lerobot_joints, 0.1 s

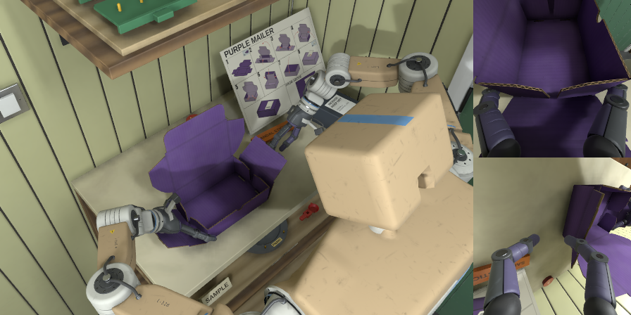R joints 101 49 -111 83 -47 31 43, 482 -258 86, 13 58 -81, -6 82 57, 40, tips 0 -29 146, 0 28 146. L joints 75 26 -87 62 -48 31 130, 485 72 28, -1 -78 -63, -100 1 0, 126, tips 0 90 136, 0 -89 137. Torso joints 485. Base. Camera -123 451 1053, 50 -45 -74, -67 -75 0
{"right_j1.pos": 100.7, "right_j2.pos": 49.3, "right_j3.pos": -111.4, "right_j4.pos": 83.3, "right_j5.pos": -46.6, "right_j6.pos": 30.6, "right_j7.pos": 42.5, "right_grip.pos": 32, "right_thumb_x.pos": 0.0, "right_thumb_y.pos": -28.8, "right_thumb_z.pos": 146.0, "right_index_x.pos": 0.0, "right_index_y.pos": 27.9, "right_index_z.pos": 146.3, "left_j1.pos": 75.0, "left_j2.pos": 25.6, "left_j3.pos": -87.4, "left_j4.pos": 62.1, "left_j5.pos": -48.0, "left_j6.pos": 30.6, "left_j7.pos": 129.9, "left_grip.pos": 100, "left_thumb_x.pos": 0.0, "left_thumb_y.pos": 89.9, "left_thumb_z.pos": 136.3, "left_index_x.pos": 0.0, "left_index_y.pos": -88.6, "left_index_z.pos": 137.4, "t1.pos": 484.6, "forward.pos": 0.0, "left.pos": 0.0, "turn_left.pos": 0.0}

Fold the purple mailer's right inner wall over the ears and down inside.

{"right_j1.pos": 101.2, "right_j2.pos": 47.5, "right_j3.pos": -109.6, "right_j4.pos": 85.1, "right_j5.pos": -47.4, "right_j6.pos": 29.2, "right_j7.pos": 45.7, "right_grip.pos": 33, "right_thumb_x.pos": 0.0, "right_thumb_y.pos": -28.0, "right_thumb_z.pos": 145.9, "right_index_x.pos": 0.0, "right_index_y.pos": 28.9, "right_index_z.pos": 147.3, "left_j1.pos": 74.8, "left_j2.pos": 25.7, "left_j3.pos": -87.2, "left_j4.pos": 62.6, "left_j5.pos": -47.9, "left_j6.pos": 30.0, "left_j7.pos": 130.2, "left_grip.pos": 100, "left_thumb_x.pos": 0.0, "left_thumb_y.pos": 81.5, "left_thumb_z.pos": 141.0, "left_index_x.pos": 0.0, "left_index_y.pos": -77.3, "left_index_z.pos": 143.0, "t1.pos": 484.5, "forward.pos": -0.1, "left.pos": 0.0, "turn_left.pos": 0.0}
